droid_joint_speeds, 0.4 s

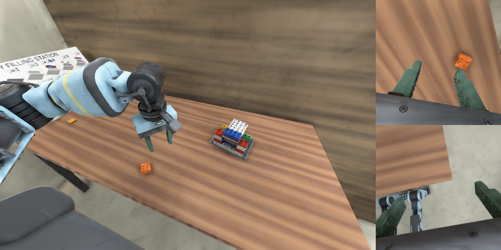R joints 134 78 -75 131 -72 107 -125, 362 -350 201, 1 0 -100, 0 -100 0, 110. L joints 121 50 -78 119 -87 100 -59, 450 213 125, 0 0 -100, -78 63 0, 53. Torso joints 310. Base. Head 21 42. Camera 222 30 457, 69 27 -67, 36 -93 0

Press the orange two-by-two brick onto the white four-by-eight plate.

[0.00, 0.00, 0.00, 0.00, 0.00, 0.00, 0.00, 0.00, -0.32, 0.49, -0.06, 0.37, -0.27, -0.22, -0.48, 0.52, 0.000, 0.000, 0.000, 0.000, 0.00, 0.00]
